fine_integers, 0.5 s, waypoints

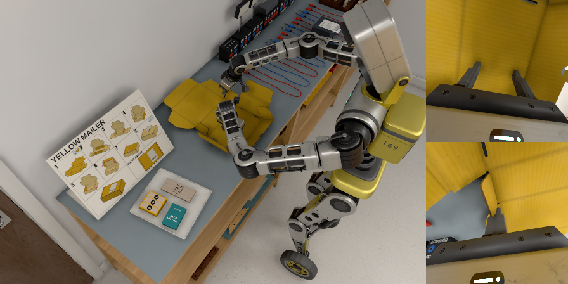R 630 -62 51, 31 -1 -95, 6 100 1, 0. L 492 93 17, -2 -29 -96, -100 7 0, 70. Base. Camera 70 925 1184, 32 -50 -80, -85 -53 0
63030,-6188,5068,855,28269,-27,0,49162,9338,1693,19814,-21298,3006,6978,0,0,0

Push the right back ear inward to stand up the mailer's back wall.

60782,-5793,6736,862,28160,-43,18,48876,9292,-292,19715,-21421,2963,6994,1,1,0
